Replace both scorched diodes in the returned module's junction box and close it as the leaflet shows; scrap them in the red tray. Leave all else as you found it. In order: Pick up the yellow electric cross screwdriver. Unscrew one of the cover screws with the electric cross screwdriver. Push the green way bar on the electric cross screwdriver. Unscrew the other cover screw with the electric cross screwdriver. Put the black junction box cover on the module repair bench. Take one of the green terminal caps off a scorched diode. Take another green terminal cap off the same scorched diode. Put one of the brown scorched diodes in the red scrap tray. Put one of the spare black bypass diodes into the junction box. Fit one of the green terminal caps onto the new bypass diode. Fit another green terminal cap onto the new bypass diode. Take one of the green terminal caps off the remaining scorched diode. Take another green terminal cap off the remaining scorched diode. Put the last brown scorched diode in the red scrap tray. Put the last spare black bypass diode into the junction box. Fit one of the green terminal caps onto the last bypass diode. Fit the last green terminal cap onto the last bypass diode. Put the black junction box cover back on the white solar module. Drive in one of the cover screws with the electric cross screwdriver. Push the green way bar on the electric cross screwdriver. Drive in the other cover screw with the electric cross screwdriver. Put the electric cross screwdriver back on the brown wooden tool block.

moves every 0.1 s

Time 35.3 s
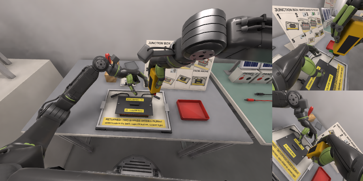C548 R517565325500600500472500596036t516521624i522571625m504572625r488567621l472567609e600524292 L505591337549571449429500430066t515494624i524413625m506412625r490460566l479461560e411594302 E504548

R500498499
hold
L500499499
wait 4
R499498499
hold
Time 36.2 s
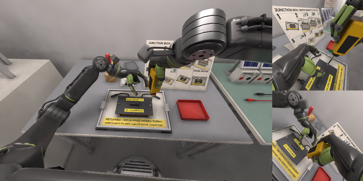C548 R517565326500600500472500596036t516521624i522571625m504572625r488567621l472567609e600524292 L505591337550571450429500430066t515494624i524413625m506412625r490460566l479461560e412594302 E504548

hold
hold
R499501498
R499503498
R500504499
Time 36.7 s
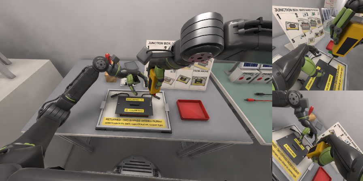C548 R517567325500600500472500596036t516521624i522571625m504572625r488567621l472567609e600524293 L505591337550571450429500430066t515494624i524413625m506412625r490460566l479461560e412594302 E504548

R500503499
R500502499
R500502498
R500502498
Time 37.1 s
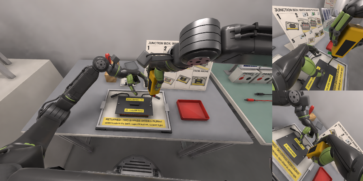C548 R517569325500600500472500596036t516521624i522571625m504572625r488567621l472567609e600525293 L505591337550571450429500430066t515494624i524413625m506412625r490460566l479461560e412594302 E504548

R500502499
hold
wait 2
R500503499
R500507499
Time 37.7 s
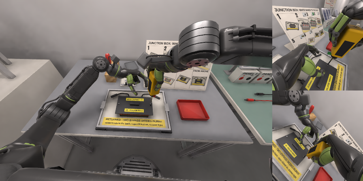C548 R517569326500600501472499596036t517521624i522571625m504572625r488567621l472567609e600526293 L505591337550571450429500430066t515494624i524413625m506412625r490460566l479461560e412594302 E504548

R500508498
hold
R501507499
hold
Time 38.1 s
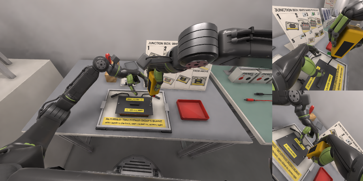C548 R516570326500600501472499596036t517521624i522571625m504572625r488567621l472567609e600526294 L505591337550571450429500430066t515494624i524413625m506412625r490460566l479461560e412594303 E504548

hold
hold
hold
hold
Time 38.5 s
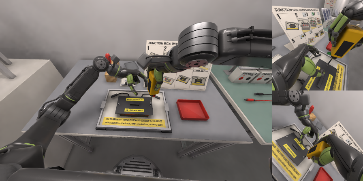C548 R516570326500600501472499596036t517521624i522571625m504572625r488567621l472567609e600526294 L505591337550571450429500430066t515494624i524413625m506412625r490460566l479461560e412594303 E504548

hold
hold
R501507498
hold
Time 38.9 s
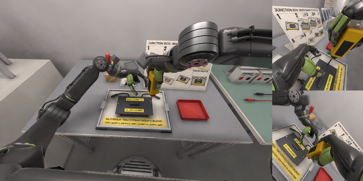C548 R516569326500600501472499596036t517521624i522571625m504572625r488567621l472567609e600526294 L505591337550571450429500430066t515494624i524413625m506412625r490460566l479461560e412594303 E504548

hold
hold
hold
hold
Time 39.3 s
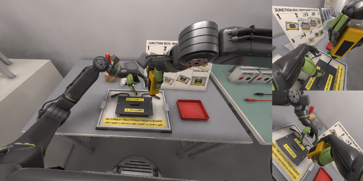C548 R516569326500600501472499596036t517521624i522571625m504572625r488567621l472567609e600526294 L505591337550571450429500430066t515494624i524413625m506412625r490460566l479461560e412594303 E504548

hold
R501508498
hold
R501508498
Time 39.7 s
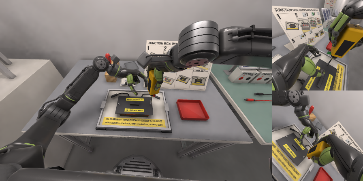C548 R516569326500600501472499596036t517521624i522571625m504572625r488567621l472567609e600526294 L505591337550571450429500430066t515494624i524413625m506412625r490460566l479461560e412594303 E504548

hold
hold
R501508498
hold
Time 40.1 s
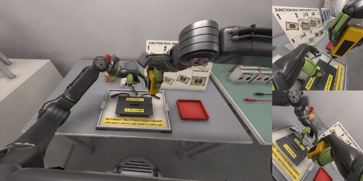C548 R516569326500600501472499596036t517521624i522571625m504572625r488567621l472567609e600526294 L505591337550571450429500430066t515494624i524413625m506412625r490460566l479461560e412594303 E504548

hold
hold
hold
hold
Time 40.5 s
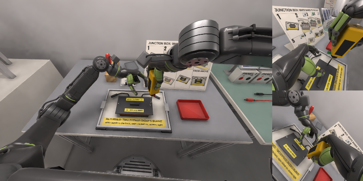C548 R516569326500600501472499596036t517521624i522571625m504572625r488567621l472567609e600526294 L505591337550571450429500430066t515494624i524413625m506412625r490460566l479461560e412594303 E504548

R501508498
hold
hold
R501507498
